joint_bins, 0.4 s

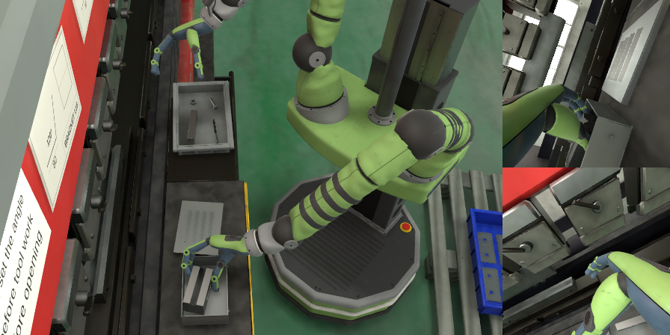R joints 36 -29 19 138 -26 12 93, 479 -371 297, 70 38 -60, 32 -92 -21, 118, tips 15 -28 141, 23 110 144, 6 110 144. L joints -12 47 -1 101 -38 -28 -35, 766 -4 35, 68 -6 -73, -27 91 -32, 62, tips 15 -2 145, 23 -79 144, 6 -79 144. Torso joints 467. Camera 1189 494 1275, -48 -41 -78, -67 74 2

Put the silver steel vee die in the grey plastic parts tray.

128 128 128 128 128 128 128 255 128 128 128 128 128 128 128 128 128 128 128 128 128 128 128 128 86 129 106 130 127 142 125 128 135 126 128
